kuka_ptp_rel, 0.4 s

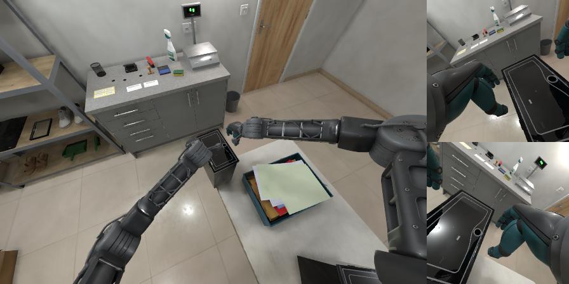R joints 97 47 -122 97 54 -39 66, 610 -220 370, 0 1 -100, 99 15 0, 57, tips 15 11 124, 21 83 126, 4 83 125, -12 84 122. L joints 42 7 -56 89 6 -88 74, 574 -38 371, 4 -15 -99, -96 -28 0, 57, tips 15 -11 124, 21 -83 125, 4 -83 125, -12 -83 122. Torso joints 580. Base. Head -14 57. Camera 227 -17 991, 52 -13 -84, -25 -97 0

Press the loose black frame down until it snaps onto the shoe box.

R: PTP_REL {A1 -4.11, A2 -2.21, A3 0.26, A4 -2.90, A5 -3.96, A6 1.27, A7 2.80}
R: GRIP(56.6)
L: PTP_REL {A1 -1.10, A2 0.07, A3 -2.10, A4 -3.27, A5 -0.78, A6 4.47, A7 1.51}
L: GRIP(57.2)
